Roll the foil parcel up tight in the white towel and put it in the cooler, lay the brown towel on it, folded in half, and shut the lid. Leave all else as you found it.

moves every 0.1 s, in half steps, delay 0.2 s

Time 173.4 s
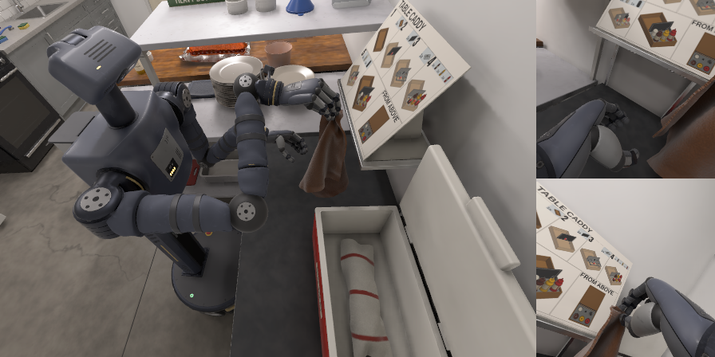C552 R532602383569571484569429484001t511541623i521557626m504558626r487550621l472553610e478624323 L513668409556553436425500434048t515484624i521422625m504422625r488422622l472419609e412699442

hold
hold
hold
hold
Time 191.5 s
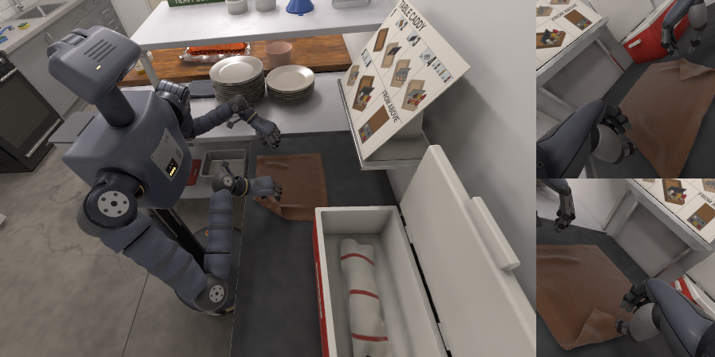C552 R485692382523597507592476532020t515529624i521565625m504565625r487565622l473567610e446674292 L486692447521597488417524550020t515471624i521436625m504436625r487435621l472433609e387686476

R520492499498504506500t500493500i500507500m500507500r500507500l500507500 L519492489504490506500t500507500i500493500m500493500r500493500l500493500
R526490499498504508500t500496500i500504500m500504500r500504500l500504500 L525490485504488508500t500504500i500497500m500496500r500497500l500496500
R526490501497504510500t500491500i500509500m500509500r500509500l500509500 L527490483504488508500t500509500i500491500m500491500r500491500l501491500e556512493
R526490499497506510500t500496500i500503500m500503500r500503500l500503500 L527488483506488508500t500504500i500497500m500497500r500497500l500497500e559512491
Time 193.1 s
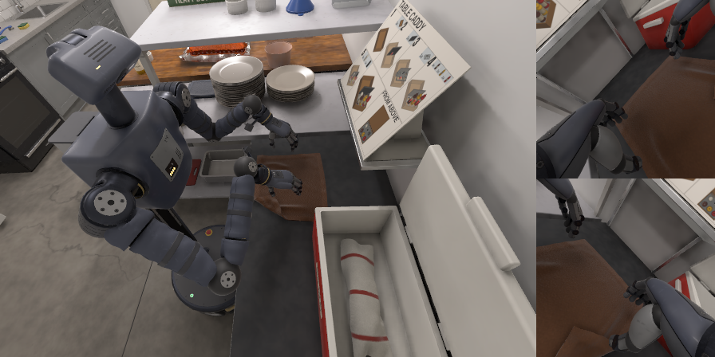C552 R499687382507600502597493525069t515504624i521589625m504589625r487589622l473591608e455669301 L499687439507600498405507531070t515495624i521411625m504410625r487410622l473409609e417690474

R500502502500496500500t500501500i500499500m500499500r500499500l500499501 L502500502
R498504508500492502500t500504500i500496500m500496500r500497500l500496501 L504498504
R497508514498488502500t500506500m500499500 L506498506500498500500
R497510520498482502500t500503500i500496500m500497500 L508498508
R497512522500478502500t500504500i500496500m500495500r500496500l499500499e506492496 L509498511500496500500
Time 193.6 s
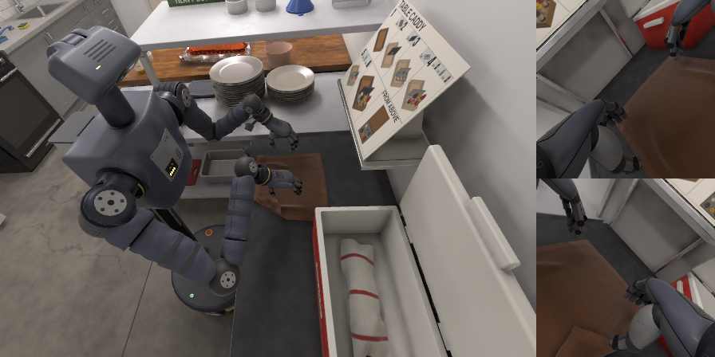C552 R498687383507600502596493528067t515505624i521588625m504588625r487588622l473590609e455669301 L500686439507600498405507531070t515496624i521411625m504410625r487410622l472408608e418690474

R495514522500478502500t500503500m500498500r500493500l499497499 L509498511
R495514522500478502500t501511500i500494500m500497500l499497499 L509498511500498500500
R495514524500476502500t500504500i500495500m500495500r500495500l499500498 L511496511500498500500
R495514524498476502500t500504500i500495500r500495499l499500499 L511498511500496500500
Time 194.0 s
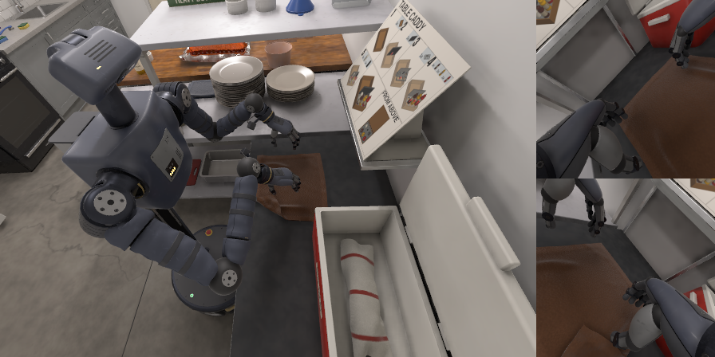C552 R497690387505600501591495542057t515510624i521583625m504583625r487583622l473584611e457667301 L502686441507600498404507529070t515496624i521411625m504410625r487410622l472408608e419689474

R495514524498478502500t500503500i500495500m500492500r500495499l500497500 L510498509
R497514524500478504500i500495500m500495500r500495500l500495500 L508498508500498500500
R495512524500476504500t500507500i500496500m500492500r500495500l500491500 L508498508500498500500
R495512524500476502500t500504500i500496500m500495500r500495500l500495500
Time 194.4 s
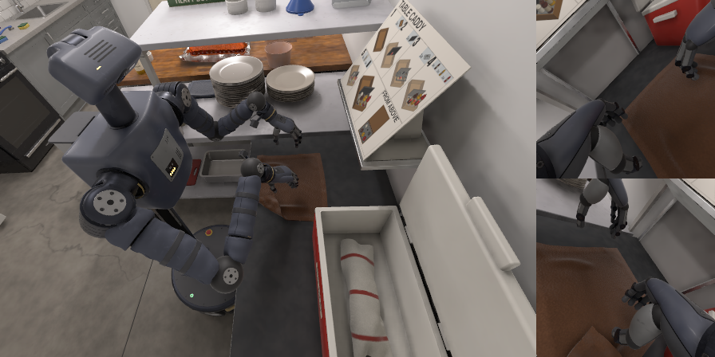C552 R496693392503600501582497557046t515516624i521577625m504578625r487576621l472581609e457667302 L504686443507600498404507527070t515496624i521411625m504410625r487410622l472408608e420689475

R495514522500478502500t500507500i500496500m500495500r500495500l500495500 L502498502
R495518520500480502500t500504500i500496500m500495500r500495500l500495500
R495522516500482502500t500504500i500496500m500495500r500495500 L500500500
R495530510500488500500t500504500i500496500m500495500r500496500l500495500
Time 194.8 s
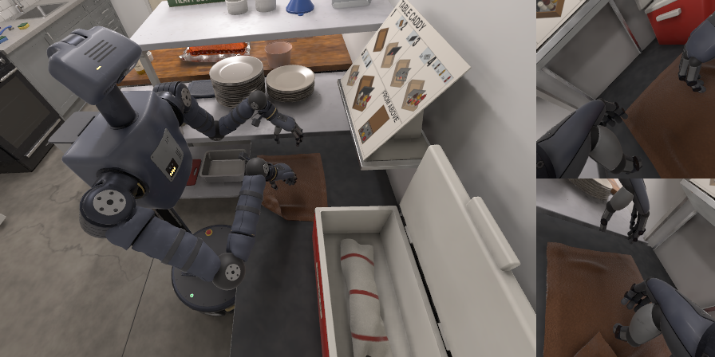C552 R495696398501600500571499571033t515522625i521571625m504571625r487571621l473574609e459666304 L505685445507600498404507526070t515496624i521411625m504410625r487410622l472408608e421688475

R494538502500494500500t500504500i500496500
R487536489t500503499i500499500m500499500
R479530475t500509498i500496499m500497499
R470516462500500500500t500502500i500499500m500499500
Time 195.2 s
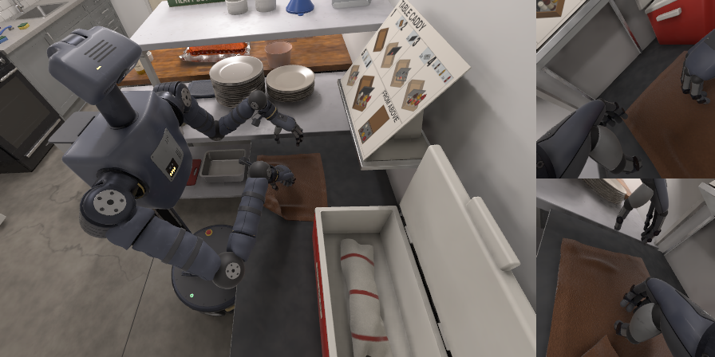C552 R494703400500600500563500577023t516528625i521566625m504565625r487565621l473568609e458668304 L505685445507600498404507526070t515496624i521411625m504410625r487410622l472408608e421688475

R460504456t500506499i500497500m500498500
R457498451t499496501i500500501m500501501
R457496449m500501500e473494446
R459494450
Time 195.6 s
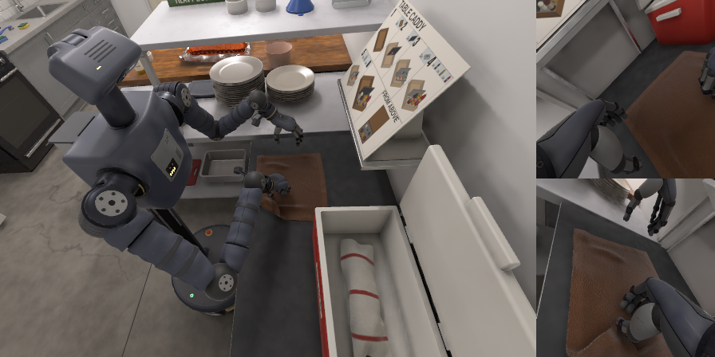C552 R488707393500600500563500577016t516533624i521564625m504563625r487565621l473567609e452670296 L505685445507600498404507526070t515496624i521411625m504410625r487410622l472408608e421688475

R459490452
R457492451
R457494451
R459496452
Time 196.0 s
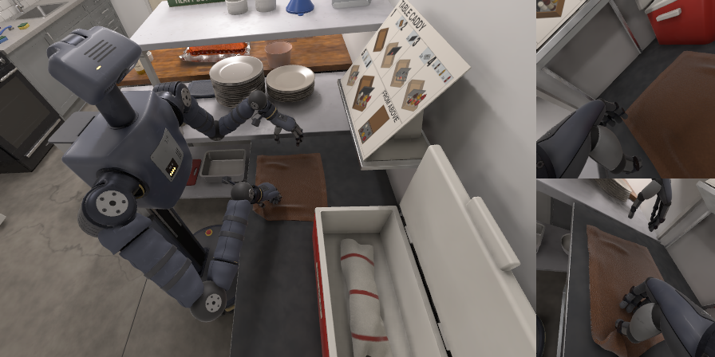C552 R479705381500600500563500577019t515529624i521564626m504564625r487565621l473567609e446669284 L505685445507600498404507526070t515496624i521411625m504410625r487410622l472408608e421688475

R462494456
R474478470
R489460485t500498500i500502500m500502500r500502500l500502500
R508450502500506500500
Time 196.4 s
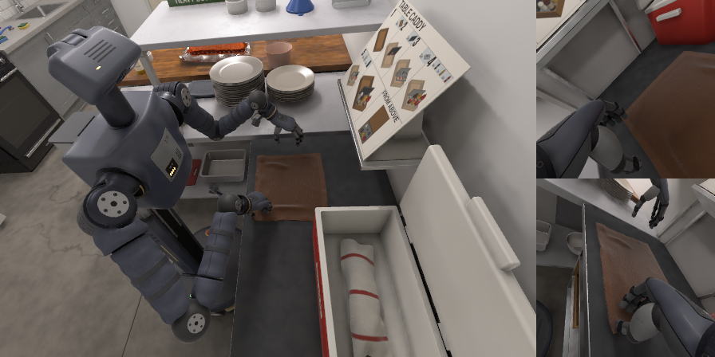C552 R470704371500600500563500577020t515529624i521564626m504564625r487565621l473567609e438667274 L505685445507600498404507526070t515496624i521411625m504410625r487410622l472408608e421688475

R523450511500512500500t500496500i500504500m500504500r500503500l500503500
R531464514500518500500t500496500i500504500m500504500r500504500l500504500
R533480510500522500500
R536490506500524498500t500494500i500506500m500506500r500506500l500506500
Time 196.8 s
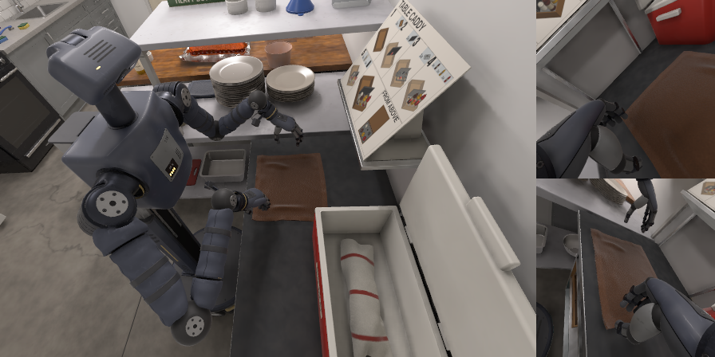C552 R471694370500600500567499575024t515527624i521566626m504566625r487567622l473569609e441664274 L505685445507600498404507526070t515496624i521411625m504410625r487410622l472408608e421688475

R534492506500526498500t500497500i500503500m500503500r500503500l500503500e519504523
R536494506502526498500t500493500i500507500m500507500r500507500l500507500e519504525
R536494508502526496500t501497500i500503500m500503500r500503500l500503500e517506527
R534494508500526498500t501492500i500508500m500508500r500508500l500507500
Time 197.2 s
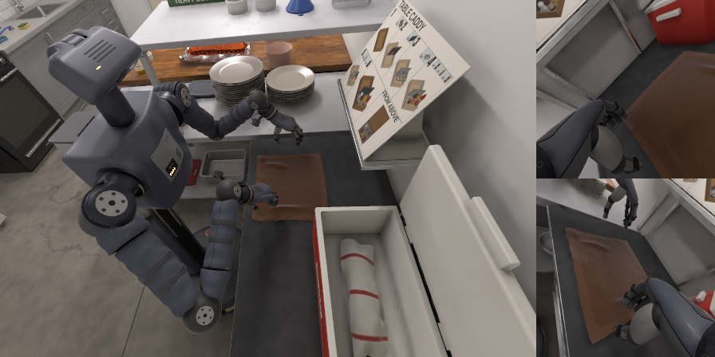C552 R478691372501600501579499561035t514522624i521572626m504572625r487573622l473575609e446665280 L505685445507600498404507526070t515496624i521411625m504410625r487410622l472408608e421688475

R534492508500524498500t500497500i500502500m500502500r500502500l500502500
R536492506500524498500t500491500i500509500m500508500r500508500l500508500 L500500500
R536492506500526498500t500497500i500503500m500502500r500502500l500503500
R534494508500526498500t500491500i500509500m500509500r500509500l500508499
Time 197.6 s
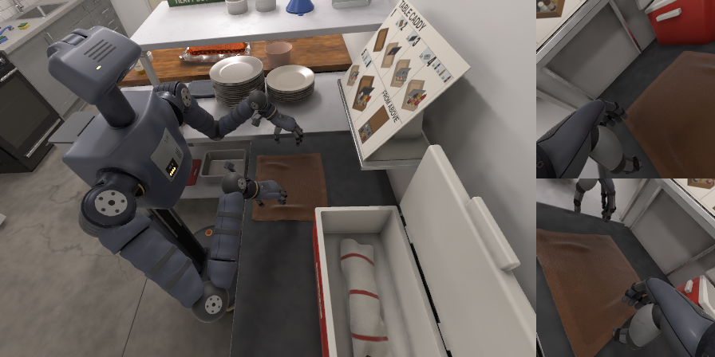C552 R486690374502600501589497545048t515515624i521578626m504579625r487579622l473581609e449667286 L505685445507600498404507526070t515496624i521411625m504410625r487410622l472408608e421688475

R530496506500522496500t500497500i500502500m500503500r500503500l500502500
R522496503500516498500t500493500i500506500m500507500r500507500l500505499
R514496503500510498500
R508498502500506498500l500503499
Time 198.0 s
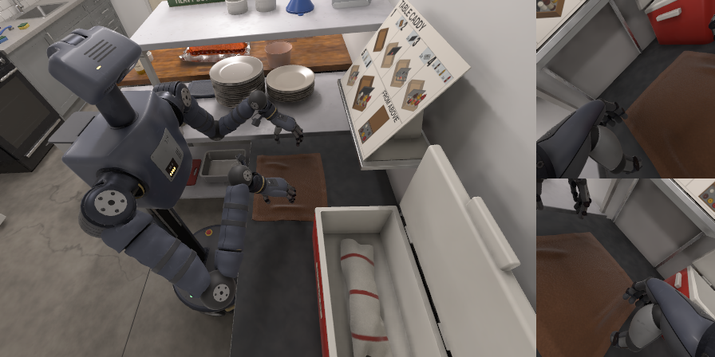C552 R493688375504600501596496528062t515508625i521586626m504586625r487586622l473588609e453668293 L505685445507600498404507526070t515496624i521411625m504410625r487410622l472408608e421688475

hold
hold
hold
hold
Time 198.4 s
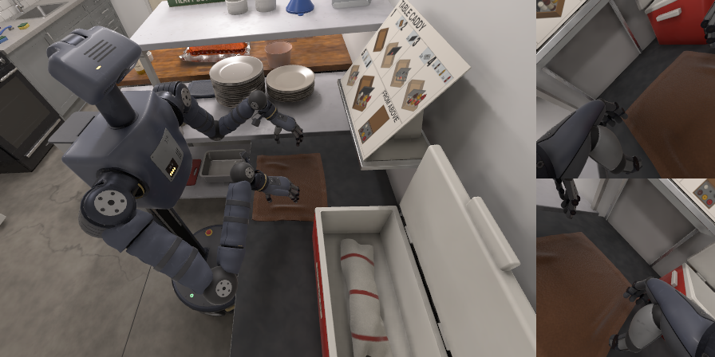C552 R495688376505600501597495522070t515504625i521589626m504589625r487590622l473591608e454668295 L505685445507600498404507526070t515496624i521411625m504410625r487410622l472408608e421688475

R508512498500500502500i500501500 L500514494500498502500
R518528497500502502500t500499500m500501500r500501500l500501500 L503532486500498504500t500501500r500499500l500499500
R530546498500504504500 L503556476502498504500
R536560496500506504500 L504572472502498506500
R530564498500504504500 L503572476502498506500
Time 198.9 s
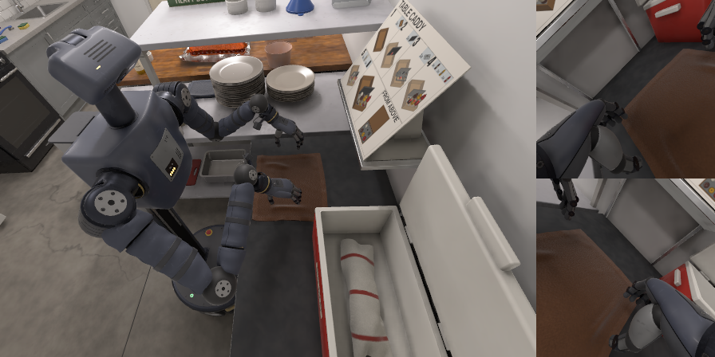C552 R498692376504600500598496521071t515504624i521589626m504590625r487590622l473592608e453669295 L506690443505600498403505525070t515496624i521411625m504410625r487410622l472408608e420689474

R520558497500502502500e490510501 L501562486
R510544499e490508497 L500548494500498500500
R502532500e490508497 L500534498
R498520500 L500518500
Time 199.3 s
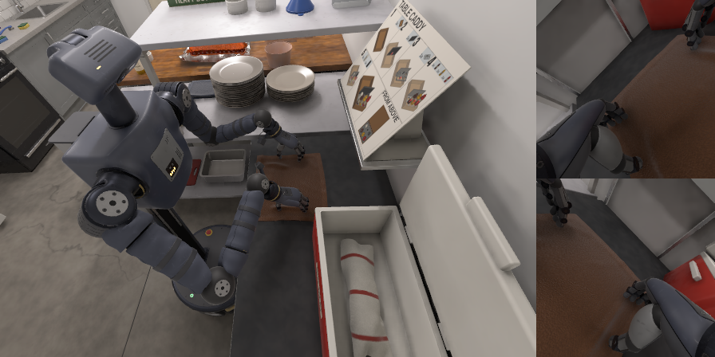C552 R504705375501600500598499519071t515503624i521590626m504590625r487591622l473592608e451671296 L506705438501600499403501524071t515496624i521411625m504410625r487410622l473409609e416692470

R500510500 L500508500
Li500499500m500499500
L500506500
Ri500501499
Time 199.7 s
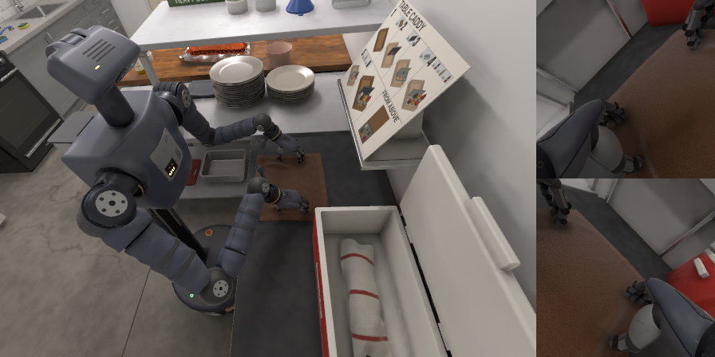C552 R504708375502600500598498519071t515503624i521590626m504590625r487591622l473592608e450672296 L506708438502600499403502523071t515496624i521410625m504410625r487410622l473409609e413692469

Rm501500500
Rt501504500i500498500m501496500r500496500l500496501 Lt500496500i500504500m500504500r500504500l500504501
Rt500505500i500494500m500495500r500495500 Lt500495500i500505500m500505500r500505500l500505501
Rl500495501 Li500505500l500504500
Rt500506500i500495500m500495500r500495500l499496500 Lt500494500i500505500m500505500r500505500l499500499
Ri500496500m500495500 Lm500505500l499497498
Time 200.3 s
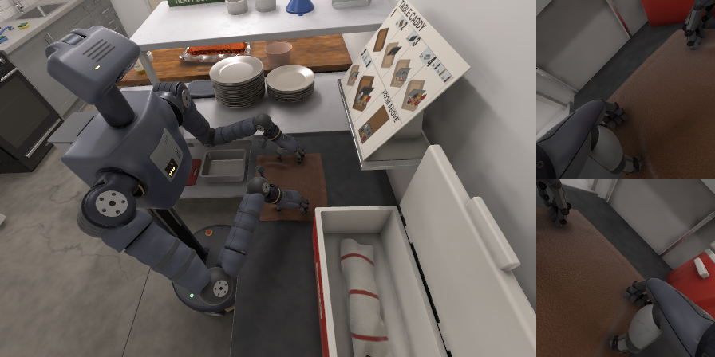C552 R504708375501600500598498519069t515504624i521587625m504589625r487587622l473588609e450672296 L506708438502600499403502523069t515496624i521413625m504412625r487413622l473416611e413692469

Rm500495500 Ll499497498
Rt501507500m500499500r500496500l500497500 Lt501493500i500503500m500501500r500504500l499501498
Rt501516500i500493500m500497500 Lt501484500i500507500m500503500
Rt502524498i500488499m500494499l500497500 Lt501476498i500511499m500506499
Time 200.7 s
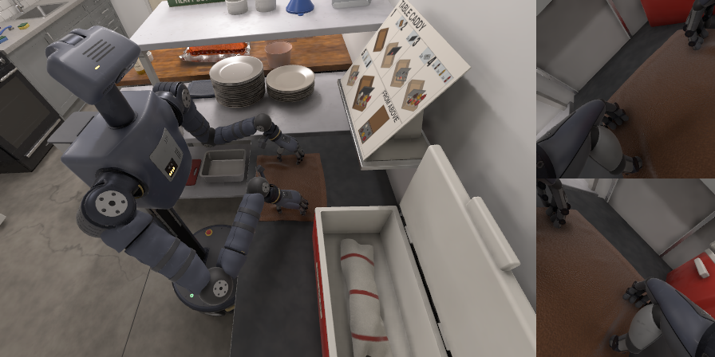C552 R504708376502600500598498519066t514504624i521584625m504586625r487583622l472585609e450672296 L506708438502600499403502523066t515496624i521416625m504415625r487417622l473417611e413693469

Rt502525498i500487499m500493499r500498500l500498500 Lt502475498i499512499m500507499r500502500l500500499
R502506498500502500500t502521497i500490499m500492499r500496500l500496500 Lt501479497i499510499m500508499r500504500l500504500
Rt501518497i500490499m500491499r500492500l500493500 Lt501484497i500511499m500510499r500508500l500508500
Rt501516497i500491499m500490499r500492500l500492500 Lt501488497i500511498m500510499r500509500l500509500
